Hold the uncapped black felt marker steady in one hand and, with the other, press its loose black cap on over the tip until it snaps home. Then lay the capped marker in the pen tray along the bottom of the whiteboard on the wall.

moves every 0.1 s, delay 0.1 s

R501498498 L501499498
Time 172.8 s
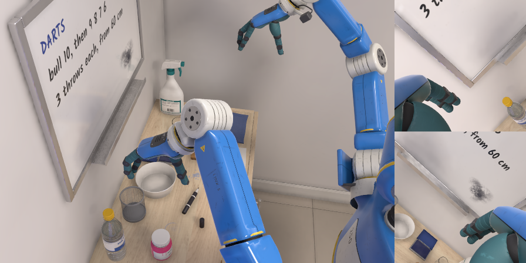C542 R551652511500600500402500521096t515488623i521606624m504606625e633661510 L485664395500600500598500479096t515512623i521394624m504394625e540658324

B500495500
B501483500
B502468500
L503498508 B502455500
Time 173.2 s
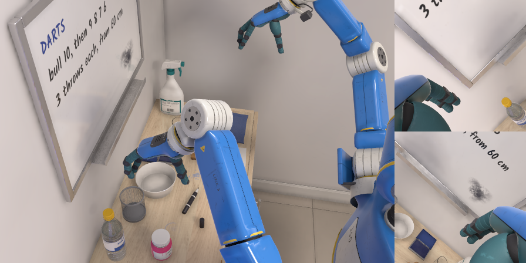C542 R552650513500600501402500521096t515488623i521606624m504606625e634661517 L486664398500600501598500479096t515512623i521394624m504394625e541658331

B503446500
B503444500
B503448500
B502458500
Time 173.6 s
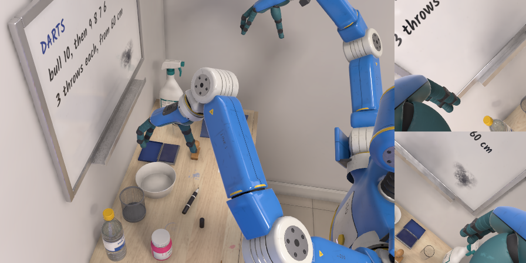C542 R556652542500600499402500521096t515488623i521606624m504606625e637662540 L491664427500600499598500479096t515512623i521394624m504394625e545657354

B501472500
B501488500
hold
hold
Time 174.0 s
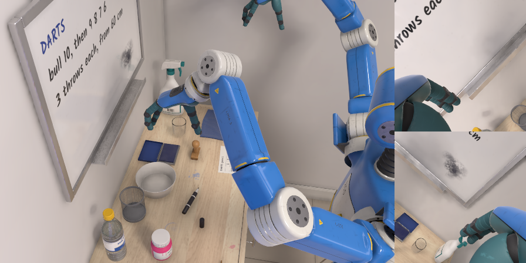C542 R557652547500600500402500521096t515488623i521606624m504606625e638661547 L491664432500600500598500479096t515512623i521394624m504394625e546658359

hold
hold
hold
hold
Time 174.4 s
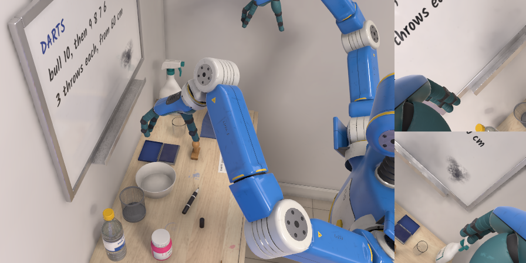C542 R557651546500600500402500521096t515488623i521606624m504606625e638661547 L491664430500600500598500479096t515512623i521394624m504394625e545658360

R502500503
hold
hold
L501499496
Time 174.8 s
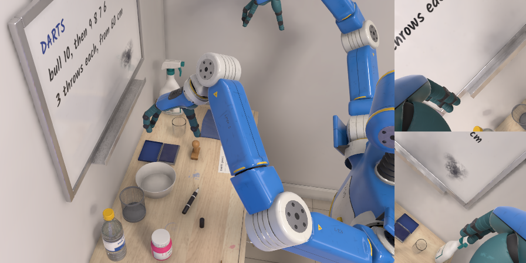C542 R557652548500600499402500521096t515488623i521606624m504606625e638661547 L491664432500600500598500479096t515512623i521394624m504394625e546658361

R501498498
Ri501500500m501500500
Ri502500500
Rm502500500
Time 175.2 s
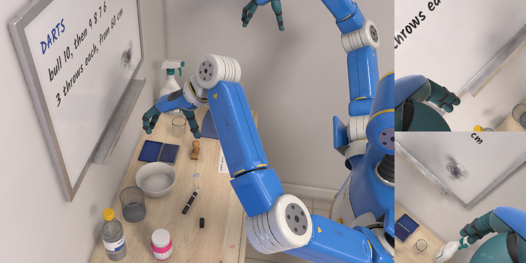C542 R557652548500600500402500521096t515488623i522605624m505606625e638661547 L491664432500600500598500479096t515512623i521394624m504394625e546658361

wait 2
Ri501500500
hold
R501500498t500504501i500494501m500495500 L501500498t500496501i500504501m500505500
R501511498t500511501i500485501m500488500 L504510495500501500500t500489501i500512501m500512500
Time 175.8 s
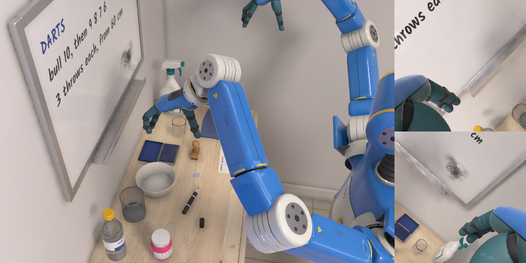C542 R557652548500600500402500521096t515488623i524605624m506606625e638662547 L491664432500600500598500479096t515512623i521394624m504394625e546658361

R501525498t500512501i500486501m500488500 L507523490500502500500i500514501m500512500
R501540499t500513500i500489500m500488500 L510536485500503500500t500487500i500512500m500512500
R501549498t500511500i500489500m500488500 L512545482500503500500t500488500i500511500m500512500
R501556498t500512500i500489500m500488500 L514551480500503500500t500487500i500511500m500512500e500523461
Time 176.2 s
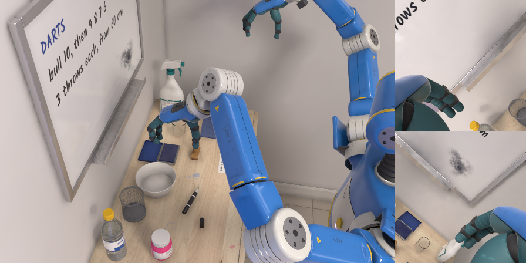C542 R557665548500600500402500521072t515503624i524589626m506592625e644671551 L494675428500600500597500476073t515498624i521410626m504408625e544665349

R501557497t500513500i500489500m500488500 L515552480500503499500t500487500i500511500m500512500e503522462
R500556495t500511500i500488500m500488500 L515552480501504499500t500488500i500511500m500512500e505522465
R498555491t500510500i500495500m500488500 L515552480501504500500t500490500i500511500m500512500
R494553485t500508500i500494500m500495500 L514552480500504500500t500491500i500506500m500505500
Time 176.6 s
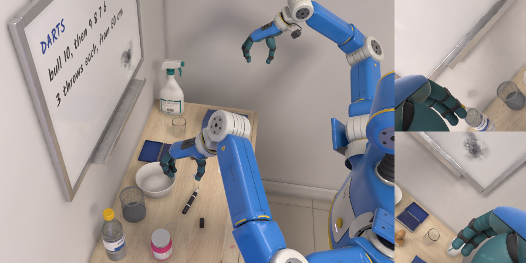C542 R556689547500600500402500521044t515517624i524574626m506576625e652683554 L500698420500600500596500471044t515483624i521424626m504424625e547674333

R491552478t500502500m500496500 L514552480500504499500t500498500i500505500m500505500
R487548471t500503500 L514552480500504499500t500497500
R484543465t500503499i500497499m500496499 L514552480500503500500i500503500m500502500
R481535458t500502500i500500499m500499500 L514553480500503500500t500493499i500505499m500503499e514516476
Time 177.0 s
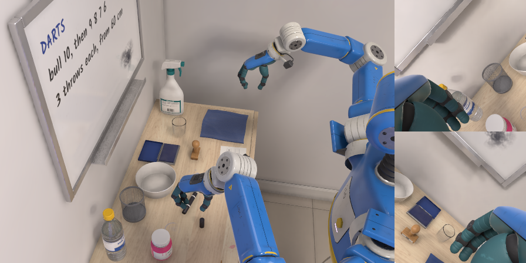C542 R552710537500600500402500521034t515522624i524570626m506571625e652685554 L506720413500600500594500466032t515478624i521431626m504430625e551683322

R479530454 L514553480500504500500t500499500i500500499m500501500
R477524452i500501500 L514550480500504500500i500498500
R476520450e458465493 L514547481500503499500m500499500
R476518449e452462488 L511538485500502499500t500501500
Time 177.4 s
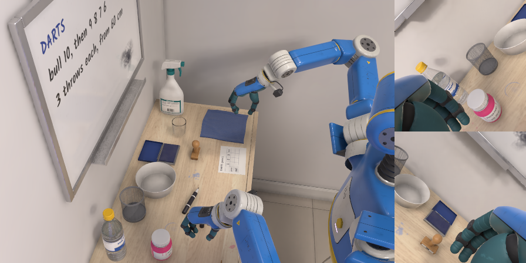C542 R543723518501600500402501521032t515523624i524570625m506570625e638674553 L512742405500600500592500461029t515475624i521431625m504431625e558690313

R477517449e449463483 L508527490500502500500
R477519450e445469479 L504513495
R476518451e442474475 L502504498
R476517451e442480471
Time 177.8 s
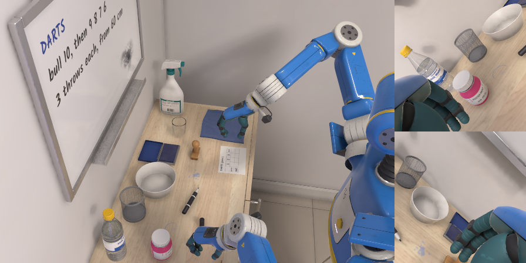C542 R533731497501600500402501521032t515523624i524570625m506570625e616660544 L514752402500600500591500459030t515476624i521430625m504431625e559692311

R476518450e442485467
R477518450e443491464
R477518451e446496462
R477518450e449501459
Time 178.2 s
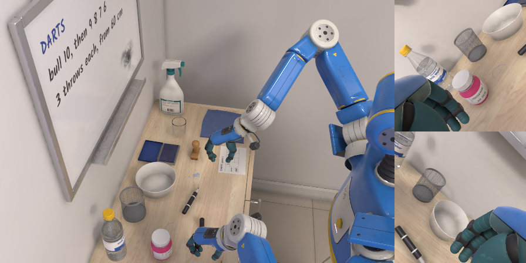C542 R523739476501600500402501521032t515523624i524570625m506570625e592655528 L514752401500600500591500460030t515476624i521430625m504431625e559692311

R477519451e453506458
R478523454e456512459
R480530459e459518462
R486539470e465524469
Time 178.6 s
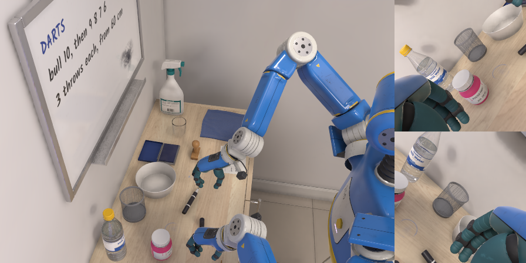C542 R514749455501600500402501521032t515523624i524570625m506570625e574659510 L514752401500600500591500459030t515476624i521430625m504431625e559692311

R492544481
R497539492
R500528499
R502515501
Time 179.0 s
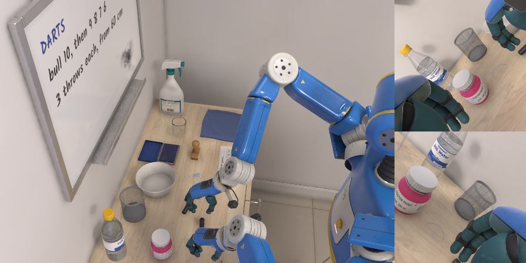C542 R510766448500600500402500521032t515523624i524570625m506570625e565670504 L514752401500600500591500459030t515476624i521430625m504431625e559692311

hold
hold
R501498501
hold
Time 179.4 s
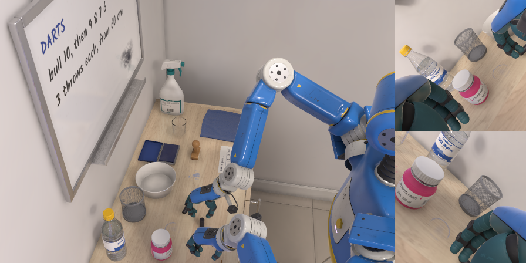C542 R510769448500600500402500521032t515523624i524570625m506570625e564671504 L514752401500600500591500459030t515476624i521430625m504431625e559692311

hold
hold
R502497502 L502498502
L502497502
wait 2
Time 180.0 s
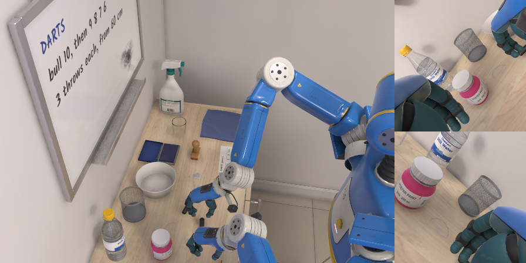C542 R510769448500600500402500521032t515523624i524570625m506570625e564670504 L515752402500600500591500459030t515476624i521430625m504431625e559692311

hold
R503511501
R505523501e492514496
R504527501e491517495
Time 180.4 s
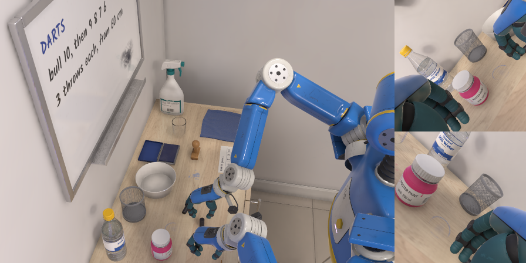C542 R511774448500600500402500521032t515523624i524570625m506570625e563673504 L515752402500600500591500459030t515476624i521430625m504431625e559692311

R502522501e492515496
R502513501
hold
hold
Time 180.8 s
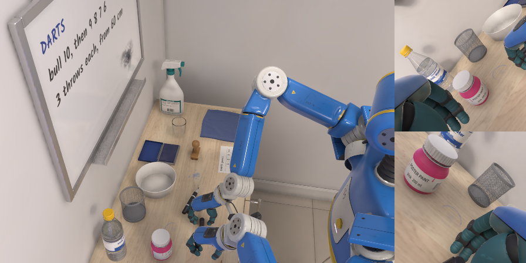C542 R512780448500600500402500521032t515523624i524570625m506570625e561677503 L515752402500600500591500460030t515476624i521430625m504431625e559692311

hold
R500498501t500506500i500497501m500495500 L501499501
L501499502
Ri500496500m500495500 L501499503
Rt500505500i500494500m500495500
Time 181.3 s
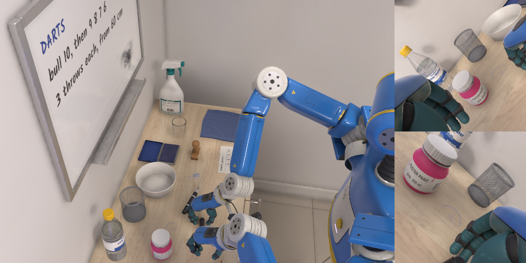C542 R511780449500600500402500521024t515528625i524568626m506566625e561677503 L515752402500600500591500459030t515476624i521430625m504431625e559692312

Rt500504500i500494500m500495500 L501498502
Rt500504500i500494500m500495500 L501498502
Rt500505500i500494500m500495500 L501499502
Rt500505500i500494500m500495500 L500499502
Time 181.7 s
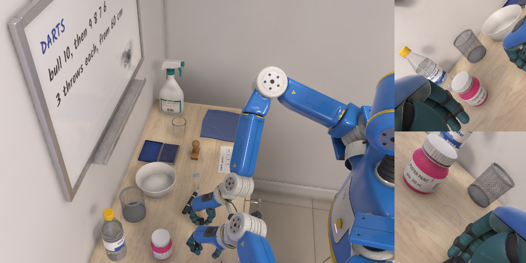C542 R511780449500600500402500521013t516532625i524561626m506560626e561677503 L515752403500600500591500459030t515476624i521430625m504431625e558692312

Rt499500500i500494500m500494500 L501499502
R501497500t500504499i500498499m500498499 L501499503
R501486500500498500500t501509497i499497498m500498498
R501472502500496500500t502514495i499497497m500497497 L500498504
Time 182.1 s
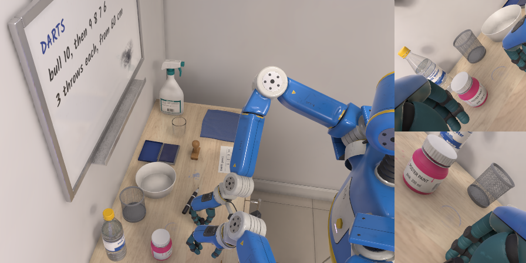C542 R511779448500600500402500521010t515532625i524557626m506557626e561676503 L514752403500600500591500459030t515476624i521430625m504431625e557692313

R505459508500495500500t501512496i499496498e519471514 L500499509
R511453516500493500500i499494498m500495498e527467521 L500500518
R518459529500493500500e535470534 L497501532
R524471541500493500500m500494498e539480542 L495502545500500500500
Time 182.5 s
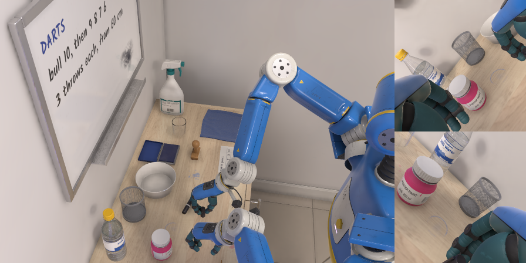C542 R514763453500600500401500512008t515536624i524559625m506558625e572664513 L513752408500600500591500459030t515476624i521430625m504431625e551694319

R526479548500493500500e544486545 L494504553
R527481550500493500500e550490545 L493504555
R528482549500493500500e554494542 L494504553
R529482548500493499500e559504544 L495503552
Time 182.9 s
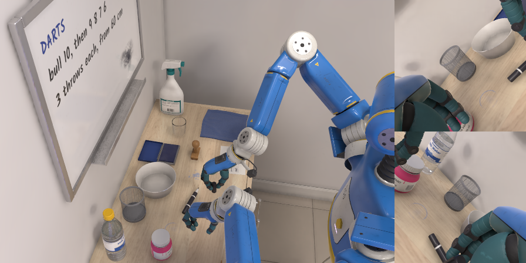C542 R524754473499600500400499502007t515535624i524558625m506557625e592659532 L510755430501600500591499459030t515476624i521430625m504431625e537699339

R529482547500493499500e563514544 L495504551
R528482547500494500500e566524540 L494504552
R527483546500494500500t502510497i498494498e566526532 L493504552
R525484543500494500500e562529524 L493504552
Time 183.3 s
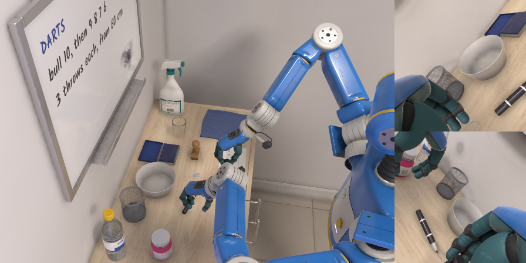C542 R535747492499600499400499493007t515535624i524558625m506557625e620668549 L507757452501600499591499459030t515476624i521430625m504431625e530702360

R520486534501495500500e547524514 L494507550
R515490524501496499500 L494513546
R507494511 L495525534
L496534520e503520524
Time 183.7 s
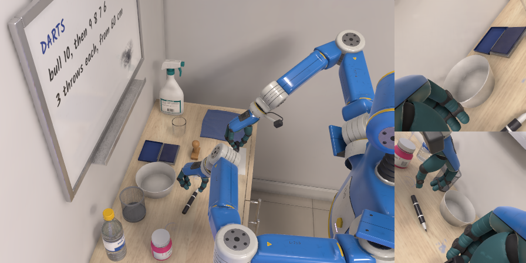C542 R542742506500600499401500486007t516535624i524558625m506557625e635676554 L503763474500600499591499459030t515476624i521430625m504431625e530707379

Re498499500 L498533507e502517512
L499522500
L501512498
hold
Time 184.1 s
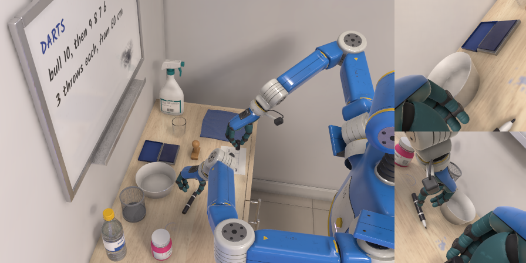C542 R542743506500600500401500486007t516535624i524558625m506557625e635675554 L502774476500600499591500459030t515476624i521430625m504431625e530712382

hold
hold
hold
hold
R501498497 L500498497
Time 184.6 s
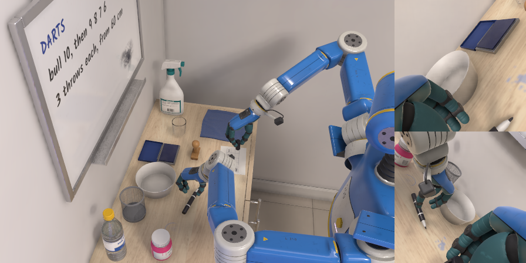C542 R542742506500600500401500486007t516535624i524558625m506557625e635675554 L503774476500600500591500459030t515476624i521430625m504431625e530712382

hold
hold
hold
L501509498
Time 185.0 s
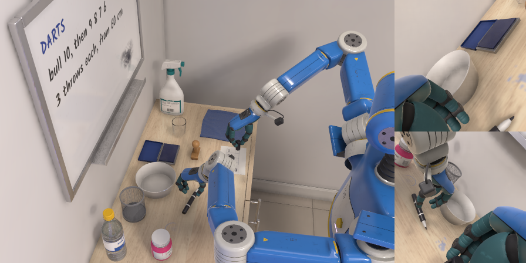C542 R542742506500600500401500486007t516535624i524558625m506557625e635675554 L502774476500600500591500459030t515476624i521430625m504431625e530712382

L501520498501499500500
L501524498
L500520499
L501511499
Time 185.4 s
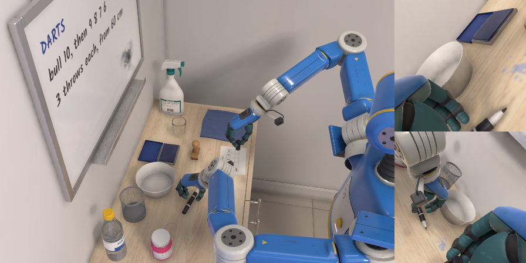C542 R542742506500600500401500486007t516535624i524558625m506557625e635675554 L502783475500600500592500460030t515476624i521430625m504431625e531718382

hold
hold
hold
R500499498 L500499499t500495500i500505500m500504500
R500499497
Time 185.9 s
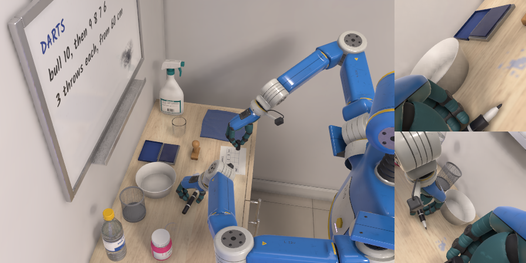C542 R542742506500600500401500486007t516535624i524558625m506557625e635675554 L502784475500600501592500460030t515476624i521430625m504431625e531718382

R500498497 Li500506500m500504500
R500498497 L501500499t500496500i500506500m500504500
Lt500496500i500506500m500504500
R499499498 Lt500496500i500506500m500504500
